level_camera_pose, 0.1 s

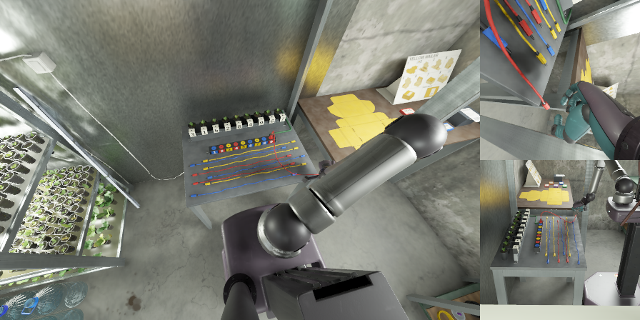R 476 811 418, 54 84 -1, 2 0 100, 12, tips 17 28 106, 17 66 108, 6 44 74, -10 40 66, -21 39 60. Base. Head -12 58. Camera 855, 0 85 53, 100 0 0
R619703355554584499502500600012t500500500i500500500m500500500r500500500l500500500 B500500500 E500500

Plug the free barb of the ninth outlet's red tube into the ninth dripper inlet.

R619704355554584499502500600012l499500499
